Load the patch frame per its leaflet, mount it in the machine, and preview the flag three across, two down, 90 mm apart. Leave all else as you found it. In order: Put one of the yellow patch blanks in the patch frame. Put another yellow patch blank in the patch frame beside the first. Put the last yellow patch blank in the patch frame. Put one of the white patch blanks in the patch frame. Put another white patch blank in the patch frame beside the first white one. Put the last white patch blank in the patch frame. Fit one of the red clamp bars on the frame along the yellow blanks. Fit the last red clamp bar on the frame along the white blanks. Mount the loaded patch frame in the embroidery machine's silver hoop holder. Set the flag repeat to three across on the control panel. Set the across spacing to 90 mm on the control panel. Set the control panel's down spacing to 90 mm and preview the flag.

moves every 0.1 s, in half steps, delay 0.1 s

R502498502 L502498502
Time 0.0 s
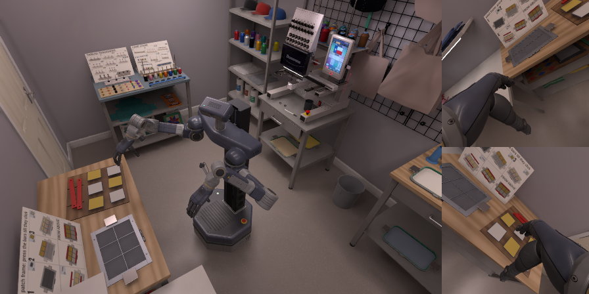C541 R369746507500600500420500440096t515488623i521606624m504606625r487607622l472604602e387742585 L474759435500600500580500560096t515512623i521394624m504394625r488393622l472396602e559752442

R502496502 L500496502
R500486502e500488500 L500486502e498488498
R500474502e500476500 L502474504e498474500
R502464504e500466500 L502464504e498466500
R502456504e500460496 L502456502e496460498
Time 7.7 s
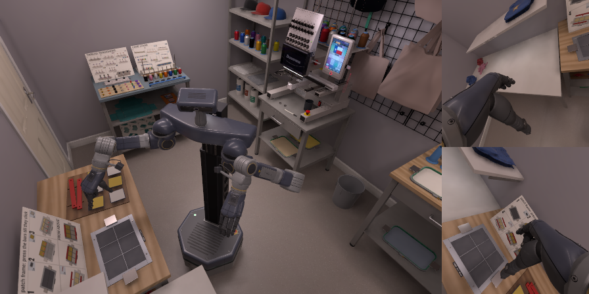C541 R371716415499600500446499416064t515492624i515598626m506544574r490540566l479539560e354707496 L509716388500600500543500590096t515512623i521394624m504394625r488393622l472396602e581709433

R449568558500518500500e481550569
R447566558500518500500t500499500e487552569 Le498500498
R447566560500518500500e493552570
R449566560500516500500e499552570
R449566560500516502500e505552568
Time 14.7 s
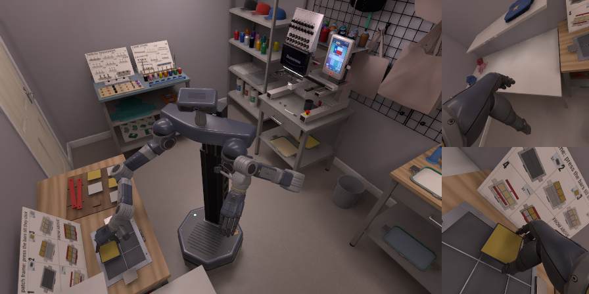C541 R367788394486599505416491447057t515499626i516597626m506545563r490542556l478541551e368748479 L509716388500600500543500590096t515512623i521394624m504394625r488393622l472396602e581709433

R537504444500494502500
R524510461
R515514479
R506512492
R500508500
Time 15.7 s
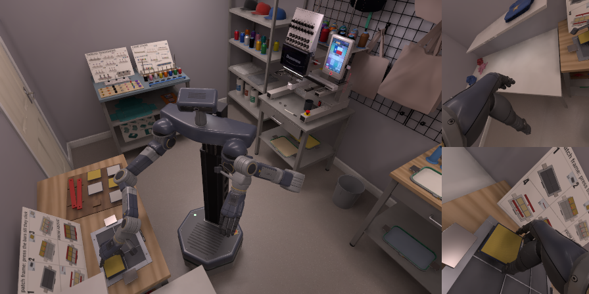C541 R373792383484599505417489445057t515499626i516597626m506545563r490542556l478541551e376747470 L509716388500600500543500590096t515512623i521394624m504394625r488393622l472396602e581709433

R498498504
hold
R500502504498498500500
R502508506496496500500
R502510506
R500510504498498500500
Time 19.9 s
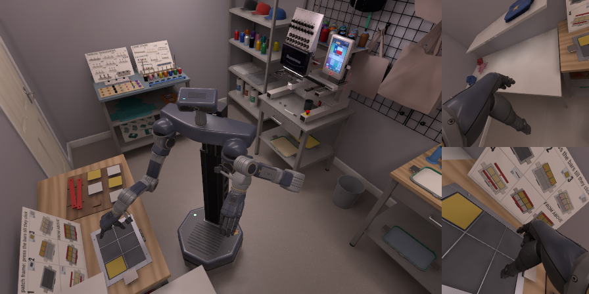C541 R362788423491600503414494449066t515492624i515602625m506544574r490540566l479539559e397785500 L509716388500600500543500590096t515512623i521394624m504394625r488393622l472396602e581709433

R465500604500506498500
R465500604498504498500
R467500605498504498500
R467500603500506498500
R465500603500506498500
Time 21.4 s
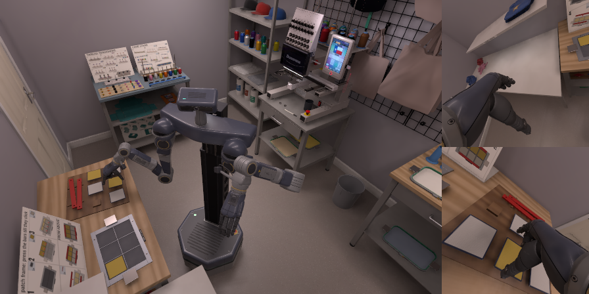C541 R335788508497600499408497462066t515492624i515602625m506544574r490540566l479539559e412792522 L509716388500600500543500590096t515512623i521394624m504394625r488393622l472396602e581709433

R488508539500502500500
R493510524
R498510510
R500508504
hold
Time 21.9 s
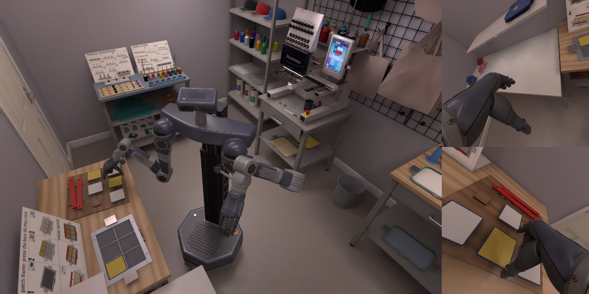C541 R332790515497600499407497463066t515492624i515602625m506544574r490540566l479539559e412792522 L508716388500600500543500590096t515512623i521394624m504394625r488393622l472396602e581709433

hold
R500502500
R502514500
R504528500
R502526502
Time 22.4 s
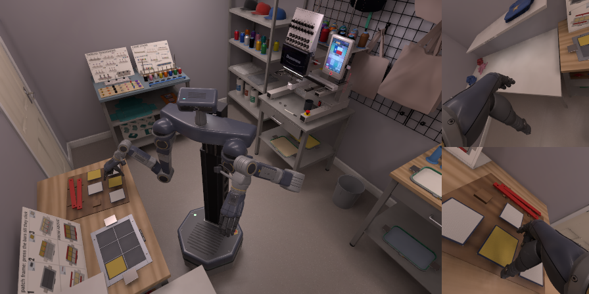C541 R333794515497600499407497463066t515492624i515602625m506544574r490540566l479539559e415792522 L508716388500600500543500590096t515512623i521394624m504394625r488393622l472396602e581709433

R500518502
hold
R500502502
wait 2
Rt500505500i500495500
hold
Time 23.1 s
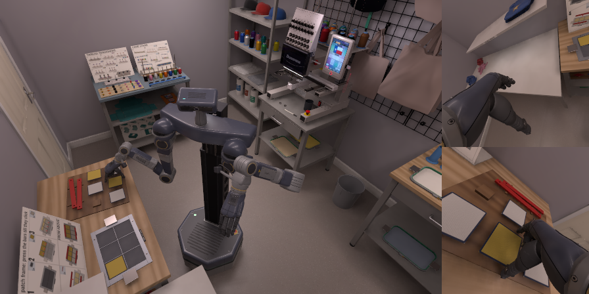C541 R333796515497600499407497463066t515492624i515602625m506544574r490540566l479539559e417793521 L509716388500600500543500590096t515512623i521394624m504394625r488393622l472396602e581709433

Rt500504500i500495500
Rt500504500i500495500
Rt500505500i500494500
Rt500503501i500497501
Rt500507501i500493501m500500498r500500498l500500499
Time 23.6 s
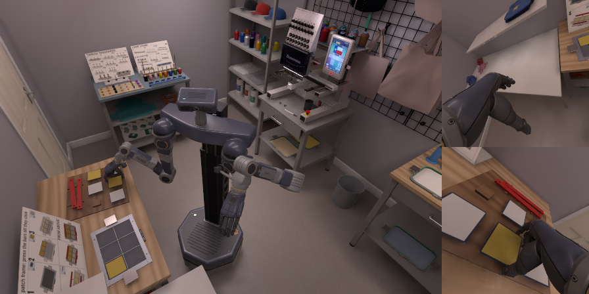C541 R333796515497600499407497463057t515497624i515595625m506544574r490540566l479539559e417793521 L509716388500600500543500590096t515512623i521394624m504394625r488393622l472396602e581709433

Rt500510501i500491501m500500497r500500497l500500497
R500496502t500509501i500491501m500500497l501500497
R500486502t500509501i500491501m500500497r500500497
R502472496m500500497r500500497l501501498
R505458484m500500497l500500498
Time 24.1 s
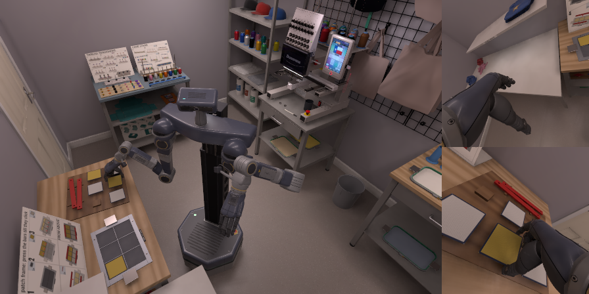C541 R333793515497600499407497463056t515498625i515595625m506544570r490540562l479540556e415792522 L509716388500600500543500590096t515512623i521394624m504394625r488393622l472396602e581709433

R512462461500498500500m500500497r500500497l500500498
R519478427502496502500m500500497l500500498
R526492407502494502500m500500497r500501497l500501498
R529498401502494502500
R527500403500496504500m500500497l500501498
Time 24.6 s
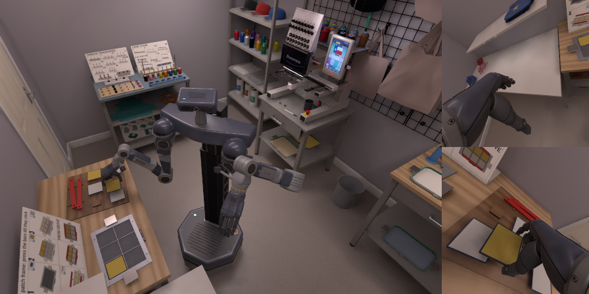C541 R337787497496600500408496460056t515498625i515595625m506544565r491541558l479540553e414792521 L509716388500600500543500590096t515512623i521394624m504394625r488393622l472396602e581709433

R525500403500494504500m500501498r499501499
R525500403502494502500
R527500403502494502500
R527500403502494504500r500501499l500501499
R527502403500496504500
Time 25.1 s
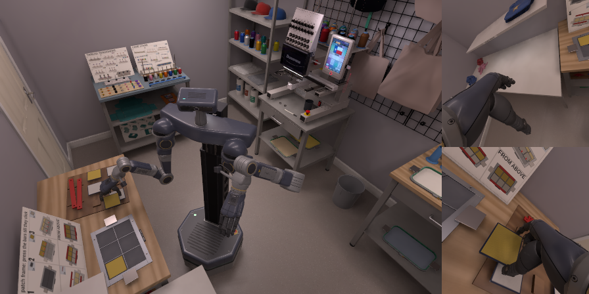C541 R344788469492600502411494455057t515498625i515595625m506545563r490542557l478541551e412792518 L509716388500600500543500590096t515512623i521394624m504394625r488393622l472396602e581709433

R527502403500496502500
R527500403502494502500
R525500403502494504500e454484464
R525500403500494504500
R524500405500494504500
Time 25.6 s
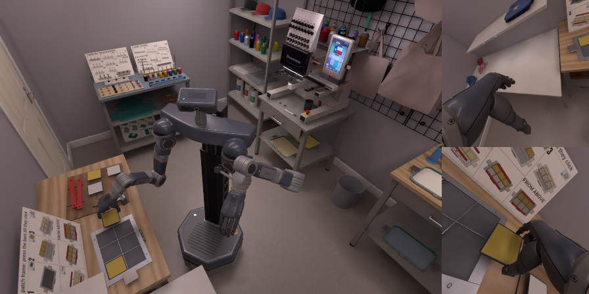C541 R351788442489599504413492451057t515498625i515595625m506545563r490542556l478542550e402789510 L509716388500600500543500590096t515512623i521394624m504394625r488393622l472396602e581709433

R527500403502494502500
R527500403502494502500
R527500403500494504500
R524500413500496504500
R519500427500496502500
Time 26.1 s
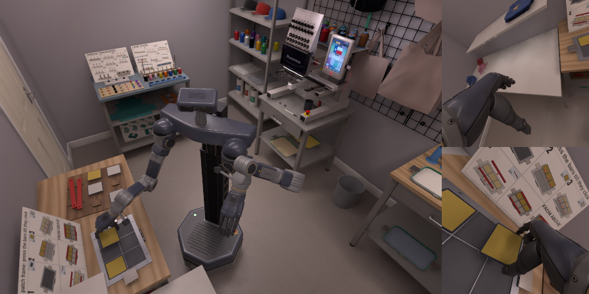C541 R359788412485599505416490446057t515498625i515595625m506545563r490542556l478542550e393780491 L509716388500600500543500590096t515512623i521394624m504394625r488393622l472396602e581709433

R514506447500496502500
R510512466
R505514484
R500510496
R500506502
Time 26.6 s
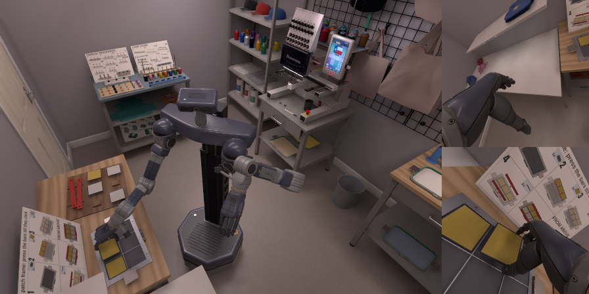C541 R361791402484599505417490445057t515498625i515595625m506545563r490542556l478542550e393777486 L509716388500600500543500590096t515512623i521394624m504394625r488393622l472396602e581709433

R500502502
hold
hold
R500506504
R500512504498500500500
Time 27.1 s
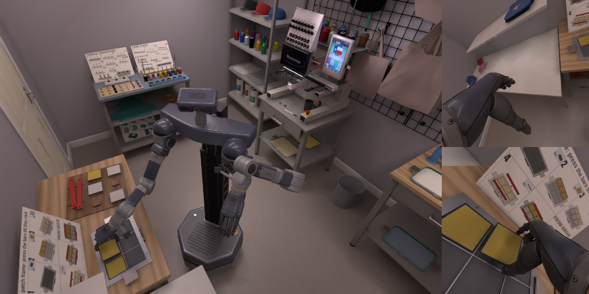C541 R361792402484599505417490444057t515498625i515595625m506545563r490542556l478542550e393778486 L509716388500600500543500590096t515512623i521394624m504394625r488393622l472396602e581709433

R500512504
R500510504
R500510504
R500506502
R502502502
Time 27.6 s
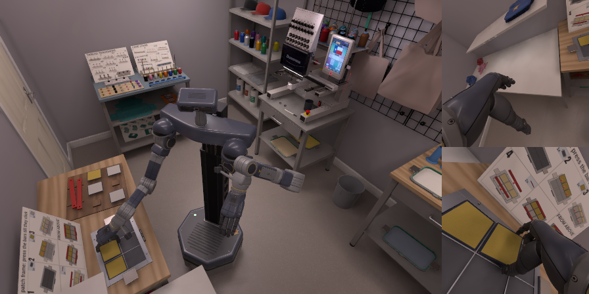C541 R361795403484599504417489445057t515498625i515595625m506545563r490542556l478542550e394779488 L509716388500600500543500590096t515512623i521394624m504394625r488393622l472396602e581709433

R504500500
R504500500500500498500
R502500502500502496500
R500500502502502494500
R500502502504502492500
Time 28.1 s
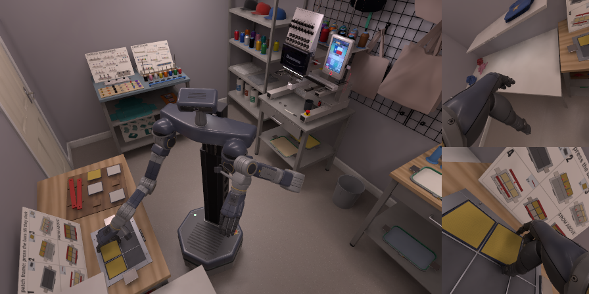C541 R362796402486599505417491445057t515498625i515595625m506545563r490542556l478542550e394779487 L509716388500600500543500590096t515512623i521394624m504394625r488393622l472396602e581709433

R500502502504500494500
hold
hold
Rt500507501i501493501
Rt500502500i500498500
Rt500499500i500501500
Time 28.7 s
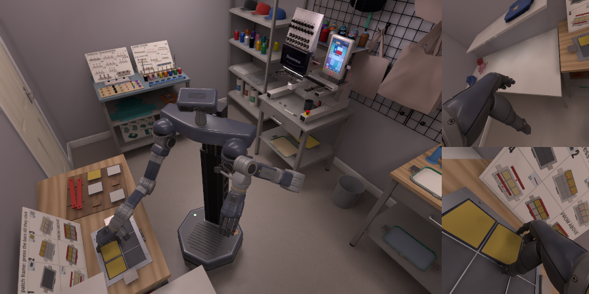C541 R362796402489599507416495445057t515498625i515595625m506545563r490542556l478542550e394778486 L509716388500600500543500590096t515512623i521394624m504394625r488393622l472396602e581709433

Rt500498500i500502500
R500498502t500496500i500503500
Rt500496500i500504500
Rt500496500i500504500m500499505r500500503l500498504
Rm500498507r500499504l500499503
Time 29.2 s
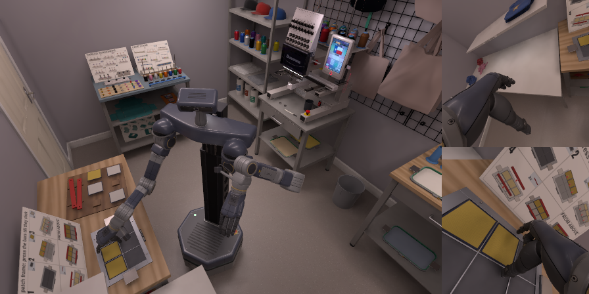C541 R362796402489599507416495445065t515493624i515601625m506545564r490542557l478542551e394778486 L509716388500600500543500590096t515512623i521394624m504394625r488393622l472396602e581709433

Rm500498508r500498507l501498505
Rm500500506r500499504l500499502
R500496502r500500504l500500502
R500486502m500501502r500500502l500500502
R498474506r500500502e488490495
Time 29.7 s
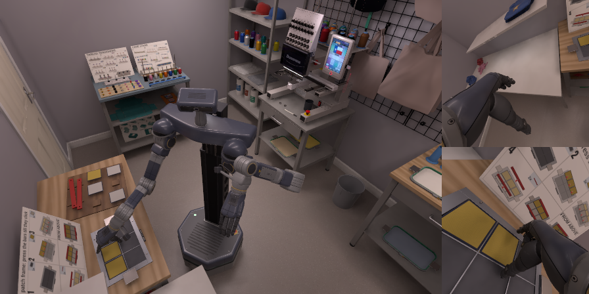C541 R362795402489599507416495445066t515492624i515602625m506543573r490541563l478540556e394777486 L509716388500600500543500590096t515512623i521394624m504394625r488393622l472396602e581709433

R489464522500502500500m500500501r500500502
R476462541l500500502
R463476566498502498500r500499501
R454492588498504498500
R450500596498504498500l501500501
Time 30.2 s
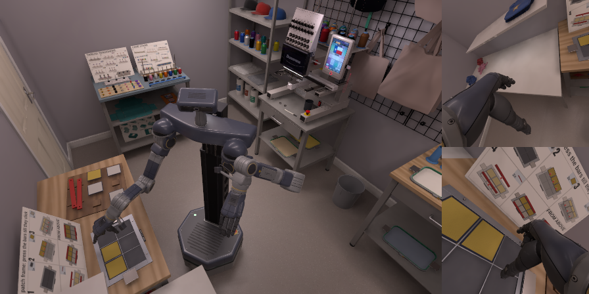C541 R355788416490599506415495447066t515492624i515602625m506544574r490540566l478540559e391780493 L509716388500600500544500590096t515512623i521394624m504394625r488393622l472396602e581709433

R450500594498504498500l501499501
R450500594498504498500
R450500594
R450500594498504498500
R450500594
